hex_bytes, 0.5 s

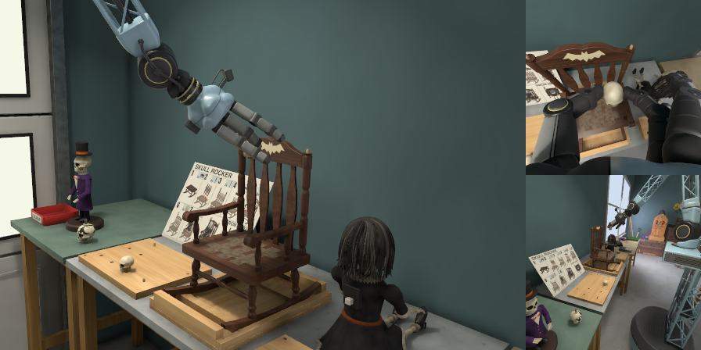R -26 163 1133, 70 61 37, 50 -5 -86, 28, tips 0 -27 175, 30 96 176, 0 24 178, -30 102 174. Camera 589, 1 21 98, 100 -4 0

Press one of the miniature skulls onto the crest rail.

B02A499F88097F37FCE9F800800800800800800800800800800800800
